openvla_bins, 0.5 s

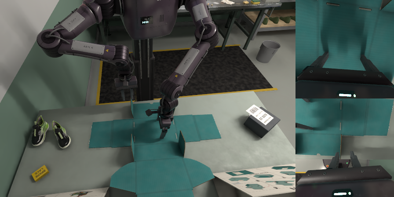R -111 -6 976, 2 78 62, -98 14 -15, 34. L 68 158 956, -14 67 73, -11 -75 66, 104. Base. Camera 839, -1 -66 -75

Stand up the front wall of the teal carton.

142 147 157 137 146 142 71 128 128 128 128 128 128 241 128 128 128
